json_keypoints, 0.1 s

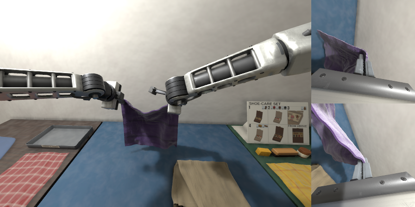R 559 -102 1149, 76 -14 -64, 63 -12 77, 3. L 606 151 1149, 76 -14 -64, 63 -12 77, 3. Base. Head -2 28. Camera 131 -3 1384, 88 -3 -47, -4 -100 0
{"right": {"points": [468.7, -85.8, 1226.3, 552.3, -100.9, 1140.7, 566.6, -103.7, 1158.3]}, "left": {"points": [515.4, 167.5, 1225.3, 613.3, 149.4, 1157.4, 598.9, 152.2, 1139.7]}, "base": [0.0, 0.0, 0.000], "head": [-0.035, 0.488]}

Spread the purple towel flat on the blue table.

{"right": {"points": [482.4, -83.0, 1223.6, 569.3, -96.9, 1141.4, 581.5, -99.1, 1157.1]}, "left": {"points": [525.2, 173.4, 1222.7, 624.3, 157.1, 1156.3, 612.0, 159.3, 1140.4]}, "base": [0.0, 0.1, 0.000]}
